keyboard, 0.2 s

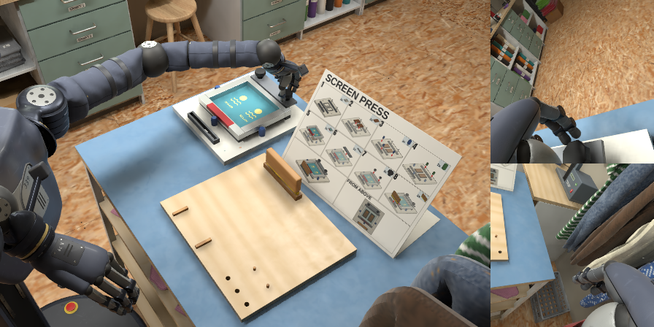R -235 735 424, 0 100 0, 99 0 -15, 96, tips 15 -12 123, 21 106 124, 4 106 125, -13 107 122, -28 104 102. L 133 985 1238, 0 100 0, -55 0 -84, 40, tips 16 -19 125, 24 -74 125, 6 -75 125, -10 -41 64, -22 -40 58. Base. Camera 1933, 0 72 69, 100 0 0

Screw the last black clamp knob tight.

L> ring 0 0 1
